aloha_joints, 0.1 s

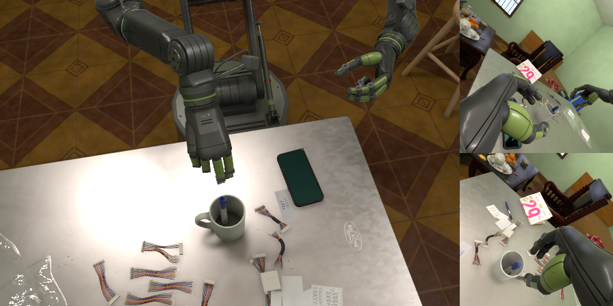R joints 97 12 -73 45 -118 71 -152, 717 -110 983, 7 -1 -100, 99 8 7, 34, tips 15 22 125, 24 71 125, 7 71 125, -10 40 66, -22 39 59. L joints 37 57 -29 101 106 -27 46, 562 197 978, 17 -98 -12, -99 -17 -2, 40, tips 15 -19 124, 23 -74 125, 6 -75 126, -10 -40 66, -21 -40 59. Torso joints 289. Camera 1113 -129 1689, -51 5 -86, 16 99 -4
[0.639, 0.993, -0.505, 1.769, 1.856, -0.465, 0.809, 0.42, 0.015, -0.019, 0.124, 0.023, -0.074, 0.125, 0.006, -0.075, 0.126, -0.010, -0.040, 0.066, -0.021, -0.040, 0.059, 1.686, 0.211, -1.280, 0.783, -2.055, 1.239, -2.652, 0.36, 0.015, 0.022, 0.125, 0.024, 0.071, 0.125, 0.007, 0.071, 0.125, -0.010, 0.040, 0.066, -0.022, 0.039, 0.059, 0.289]

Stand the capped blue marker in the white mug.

done
